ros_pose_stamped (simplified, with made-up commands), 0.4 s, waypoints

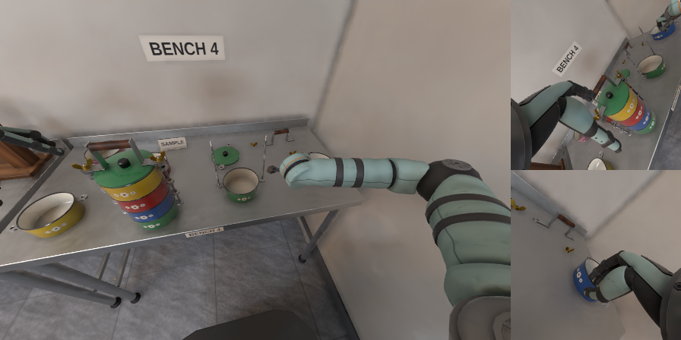R 545 -280 94, 26 -22 -94, 71 -62 34, 15, tips 12 25 105, 18 53 105, 3 53 105. L 409 289 322, 16 -8 -98, -89 42 -18, 81, tips 13 10 103, 18 -89 104, 3 -90 105. Base. Camera 157 -18 526, 68 -17 -71, -21 -98 3
right_pose: {position: {x: 0.5449, y: -0.2802, z: 0.0939}, orientation: {x: 0.896, y: 0.409, z: 0.072, w: 0.156}}
right_gripper: {position: 0.0154}
right_thumb: {thumb_x: 0.0122, thumb_y: 0.0253, thumb_z: 0.1048}
right_index: {index_x: 0.0177, index_y: 0.0532, index_z: 0.1054}
right_middle: {middle_x: 0.0035, middle_y: 0.0533, middle_z: 0.1053}
left_pose: {position: {x: 0.4086, y: 0.2890, z: 0.3217}, orientation: {x: -0.532, y: 0.842, z: -0.075, w: 0.047}}
left_gripper: {position: 0.0806}
left_thumb: {thumb_x: 0.0127, thumb_y: 0.0103, thumb_z: 0.1033}
left_index: {index_x: 0.0178, index_y: -0.0890, index_z: 0.1043}
left_middle: {middle_x: 0.0034, middle_y: -0.0895, middle_z: 0.1052}
base: {forward: 0.0000, left: 0.0000, turn_left: 0.000}

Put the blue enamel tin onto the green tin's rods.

right_pose: {position: {x: 0.5255, y: -0.2996, z: 0.0939}, orientation: {x: 0.919, y: 0.354, z: 0.065, w: 0.162}}
right_thumb: {thumb_x: 0.0122, thumb_y: 0.0250, thumb_z: 0.1048}
right_index: {index_x: 0.0177, index_y: 0.0535, index_z: 0.1050}
right_middle: {middle_x: 0.0035, middle_y: 0.0533, middle_z: 0.1052}
left_pose: {position: {x: 0.4086, y: 0.2888, z: 0.3216}, orientation: {x: -0.532, y: 0.842, z: -0.075, w: 0.048}}
base: {forward: -0.0001, left: 0.0000, turn_left: 0.000}
